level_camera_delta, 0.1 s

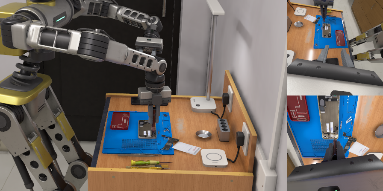R 56 744 1567, 0 100 1, 97 0 23, 11. L 22 640 1889, -19 60 -78, -97 0 24, 40. Base. Camera 825, 1 38 92, 100 -3 0

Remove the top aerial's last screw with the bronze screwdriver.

R500502500499443500489 L500500500500500500500
